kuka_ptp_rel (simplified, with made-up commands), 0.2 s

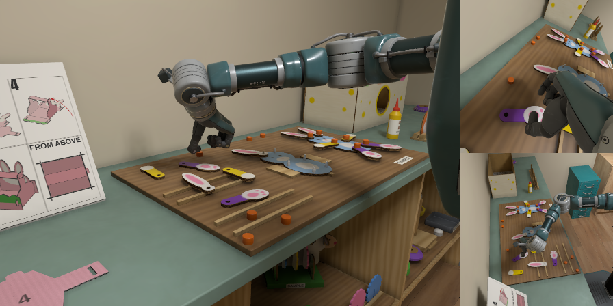R joints 82 21 -92 75 -132 103 -35, 667 -127 54, 31 0 -95, 5 -100 2, 22, tips 17 21 106, 17 72 108, 6 43 74, -10 40 65, -21 39 59. Torso joints 619. Base. Camera 19 417 312, 69 -66 -30, -69 -72 1

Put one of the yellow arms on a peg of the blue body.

PTP_REL {A1 -0.63, A2 -8.81, A3 -0.95, A4 -8.23, A5 -0.11, A6 0.19, A7 5.49}
GRIP(21.9)
